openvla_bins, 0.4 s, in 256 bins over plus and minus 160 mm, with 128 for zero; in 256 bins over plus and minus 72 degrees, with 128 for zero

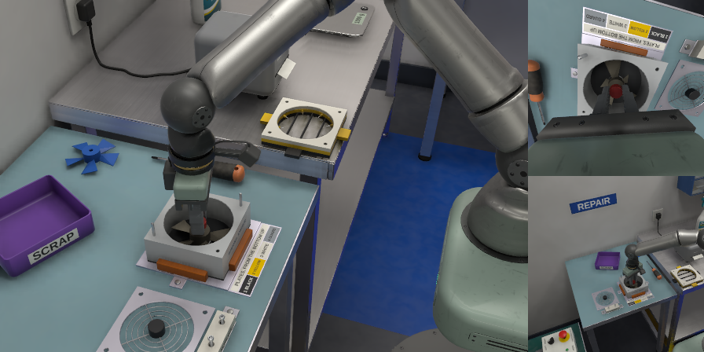R -106 72 1042, 0 76 65, -3 65 -76, 22. Base. Camera 1586, 0 -76 -65

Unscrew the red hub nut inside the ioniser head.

128 128 128 128 134 133 0 128 128 128
